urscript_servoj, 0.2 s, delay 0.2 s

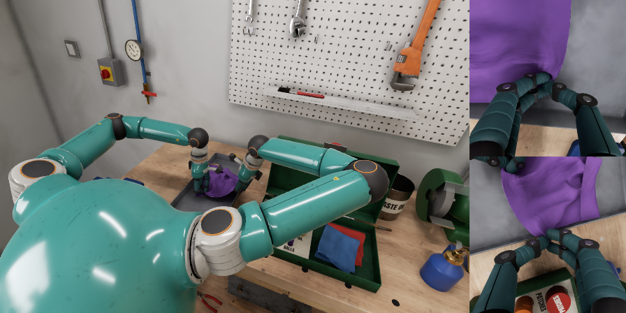R joints 112 84 -87 128 93 -60 83, 449 -171 69, 23 26 -94, 95 -26 16, 0, tips 0 -6 143, 12 6 145, -12 5 144. L joints 105 36 -73 102 -90 88 -89, 426 -23 21, 0 -3 -100, -100 -3 0, 0, tips 0 1 142, 12 -5 145, -12 -3 144. Torso joints 428. Base. Camera -231 -333 665, 80 23 -55, 30 -95 5
servoj([1.9574, 1.4634, -1.5160, 2.2270, 1.6308, -1.0466, 1.4491]) # right
rq_move(255) # right
set_thumb([0.000, -0.006, 0.143]) # right
set_index([0.012, 0.006, 0.145]) # right
set_middle([-0.012, 0.005, 0.144]) # right
servoj([1.8388, 0.6256, -1.2717, 1.7817, -1.5733, 1.5411, -1.5613]) # left
rq_move(255) # left
set_thumb([0.000, 0.001, 0.142]) # left
set_index([0.012, -0.005, 0.145]) # left
set_middle([-0.012, -0.003, 0.144]) # left
set_torso([0.428])
set_base([0.000, 0.000, 0.0000])

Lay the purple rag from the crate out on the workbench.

set_thumb([0.000, 0.008, 0.135]) # right
set_index([0.012, -0.006, 0.139]) # right
set_middle([-0.012, -0.006, 0.139]) # right
servoj([1.8697, 0.6284, -1.2701, 1.8112, -1.5855, 1.5591, -1.5260]) # left
rq_move(202) # left
set_thumb([0.000, 0.023, 0.145]) # left
set_index([0.012, -0.022, 0.147]) # left
set_middle([-0.012, -0.021, 0.147]) # left
set_base([0.000, 0.000, -0.0001])
